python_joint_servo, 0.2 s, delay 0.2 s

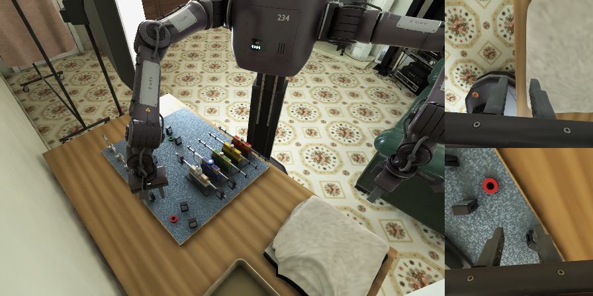R joints 90 18 -128 49 -59 23 -88, 623 -232 853, 0 0 -100, 60 -80 0, 39. L joints 113 75 -129 99 -72 3 -9, 427 432 926, 0 0 -100, 85 -53 0, 28. Torso joints 774. Base. Camera 949 125 1542, -65 -23 -73, -34 94 0
right.servo_j([1.562, 0.312, -2.232, 0.862, -1.025, 0.405, -1.540])
right.gripper.move(0.039)
left.servo_j([1.965, 1.307, -2.255, 1.733, -1.254, 0.052, -0.159])
left.gripper.move(0.028)
torso.move(0.774)
base.move(0.000, 0.000, 0.000)

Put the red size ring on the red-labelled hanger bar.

right.servo_j([1.559, 0.310, -2.235, 0.853, -1.024, 0.411, -1.544])
left.servo_j([1.964, 1.301, -2.254, 1.733, -1.253, 0.053, -0.154])
base.move(-0.001, -0.001, 0.108)
